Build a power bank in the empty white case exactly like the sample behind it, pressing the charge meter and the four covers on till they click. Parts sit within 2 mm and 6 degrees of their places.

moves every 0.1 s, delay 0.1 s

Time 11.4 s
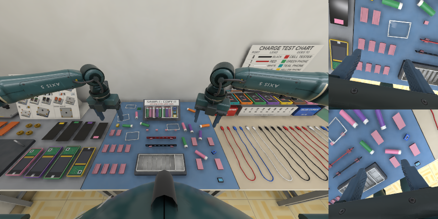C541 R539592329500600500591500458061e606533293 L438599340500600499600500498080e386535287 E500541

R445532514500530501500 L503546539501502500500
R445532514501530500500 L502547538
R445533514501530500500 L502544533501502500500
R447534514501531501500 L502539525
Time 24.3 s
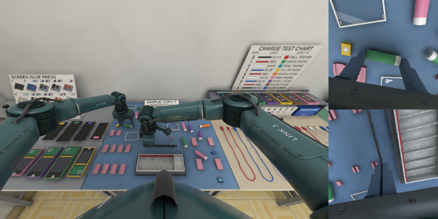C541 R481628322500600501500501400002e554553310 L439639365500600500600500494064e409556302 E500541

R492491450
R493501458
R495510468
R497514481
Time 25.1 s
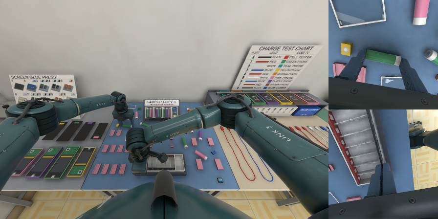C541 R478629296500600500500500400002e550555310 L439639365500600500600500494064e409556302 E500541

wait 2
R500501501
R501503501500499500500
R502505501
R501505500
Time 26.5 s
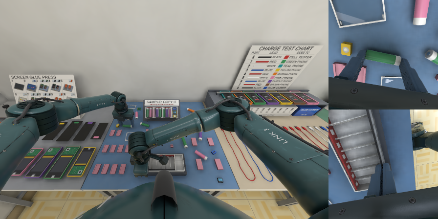C541 R478634296500600500501500400003e550557309 L439639365500600500600500494064e409556302 E500541

hold
hold
hold
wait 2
R501492501 L501492498
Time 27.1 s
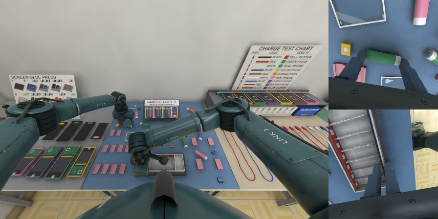C541 R478634296500600500501500400010e550558309 L439639365500600500600500494064e409556302 E500541

R504485502500502500540 L502485495500498500500
R512485503500512500540 L506481488500490500500
R521488505500523500540 L511482479500481500500
R533489509500534501540 L517482466500471500500
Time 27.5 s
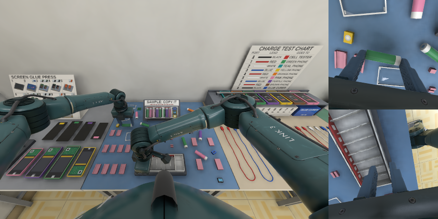C541 R481629297500600500493500400024e553555310 L441634362500600500600500500064e406552301 E500541

R543491512500542501540 L523482455499464499500
R549494513499545500538e549494494 L527484448499460499500
R551496514499547500500e551496489 L528487445500459500500
R551498514500547500500e551498485 L529490444500458500500
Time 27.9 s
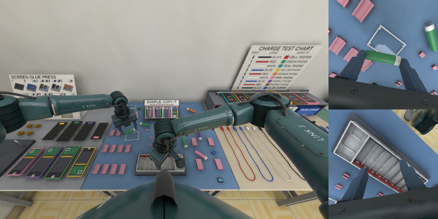C541 R501625303499600500432500427064e572553309 L451625341500600500583500556064e397546296 E500541

R553500514500548500500 L530493442499457499500
R553502515499548500500 L529498444499457499500
R552504515499548500500 L527502447499459499500
R551507514500547499500 L522508456499465499500
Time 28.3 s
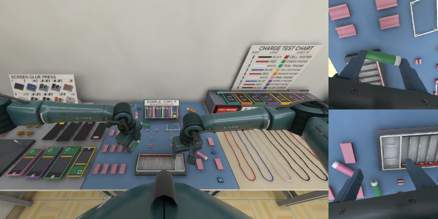C541 R524625310499600500400499492080e595553300 L464623316500600501533499594064e395546295 E500541

R548508513500545499500 L516513469500472499500e509510505
R540511511500540500500 L510515482500484500500
R530513509500532500500 L505514493499494500500
R518513505500519500500 L501509498
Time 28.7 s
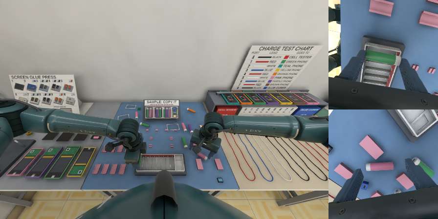C541 R543629315499600500416499554080e610554288 L470628304500600501500499600064e398550297 E500541

R508512502500507500500 L499503500
R503508501
L500500500
hold
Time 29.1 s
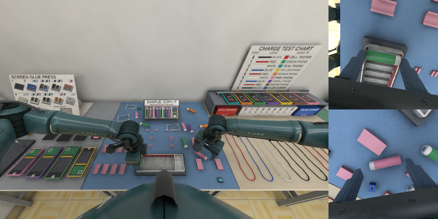C541 R547634316499600500422499563080e613556285 L470630304500600500499500600064e399552297 E500541

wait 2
R499501500 L500501500
R499503501500500499500 L500503501
R500505501 L499504501
R500506501e498498503 L499504501
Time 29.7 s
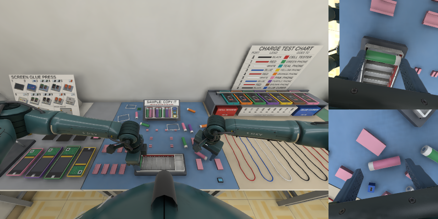C541 R546634316500600500422500563080e612556286 L470631304500600500500500600064e399552297 E500541

R499506501e498498503 L500504500
R499505501e498503501 L500505500
R500505501e499503500 L500505500
R500505501 L500504500
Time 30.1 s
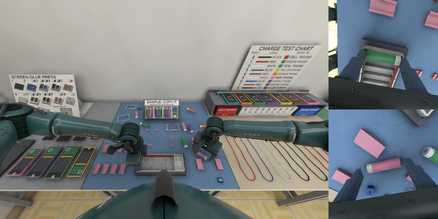C541 R546637317500600500422500563080e611557287 L470633304500600500499500600064e399553297 E500541

R500504500 L500503500
hold
hold
R500500500500500500483 L500500500500500500508
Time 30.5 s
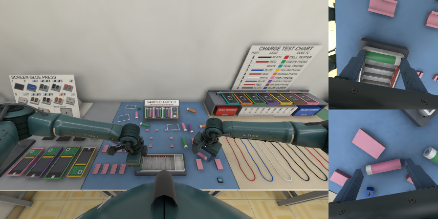C541 R546638317500600500422500563080e611558287 L470634304500600500499500600064e399554297 E500541

hold
hold
hold
hold
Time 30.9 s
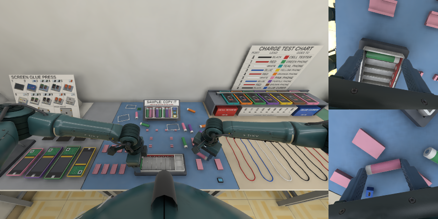C541 R546638317500600500422500563065e611558287 L470634305500600500499500600072e399554297 E500541

hold
R498491500 L500493501
R496483499500498500500 L500486504500499500508
R490480498500490500500 L500484512500493500500
R482481497500479500500 L499486522500486500500
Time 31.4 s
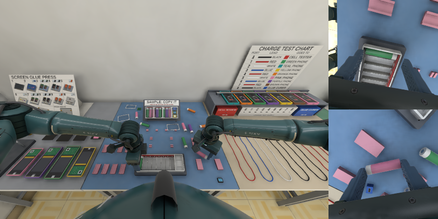C541 R545634316500600500420500560065e611556287 L470630306500600500498500600078e399552297 E500541

R470482495500467500500 L498489536500479500500
R460482493500459499500 L498490547500474500500
R453484492500454499500e464492529 L498493555500471499500
R451487492500453500500e460491528 L497496557500470499500
